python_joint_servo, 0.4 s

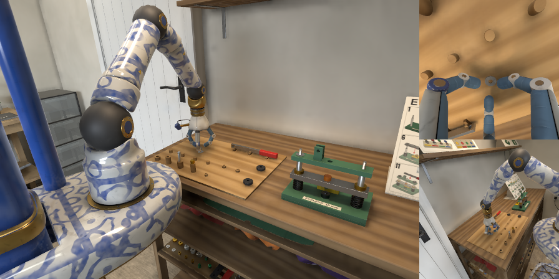R joints -34 44 -8 99 9 38 -22, 488 230 29, 0 0 -100, 73 68 0, 32, tips 0 -25 133, 21 12 132, -21 12 132. Torso joints 534. Base. Camera -104 -559 464, 59 72 -38, 76 -65 -6
arm.servo_j([-0.594, 0.764, -0.136, 1.722, 0.155, 0.664, -0.381])
arm.gripper.move(0.032)
arm.move_thumb(0.000, -0.025, 0.133)
arm.move_index(0.021, 0.012, 0.132)
arm.move_middle(-0.021, 0.012, 0.132)
torso.move(0.534)
base.move(0.000, 0.000, 0.000)

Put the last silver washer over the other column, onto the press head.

arm.servo_j([-0.590, 0.770, -0.129, 1.712, 0.160, 0.671, -0.383])
